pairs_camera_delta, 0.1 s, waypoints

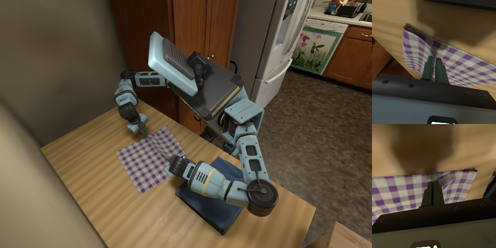R -242 58 1104, 30 63 72, 59 -71 38, 2. L -62 208 936, -17 18 97, -77 59 -25, 7. Base. Camera 1644, -2 -72 -69

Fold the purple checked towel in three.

R: position x=+20 y=-35 z=-14 rotation rx=+0.1 ry=+0.3 rz=-0.1 grip=+1 | L: position x=+17 y=-34 z=-15 rotation rx=+0.0 ry=-0.1 rz=+0.0 grip=-3 | base forward=+0 left=+0 turn_left=+0.0
